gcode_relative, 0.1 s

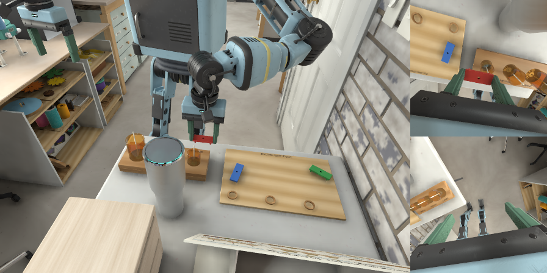R 418 -155 332, 0 0 -100, 0 -100 0, 110. L 406 281 149, 1 -1 -100, 21 -98 1, 57. Base. Camera 915 471 620, -71 -26 -65, -35 94 2

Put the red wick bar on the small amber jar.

T2 G91 G1 X0.1 Y-8.9 Z0.0 A0.0 B0.0 C0.0 S45.5
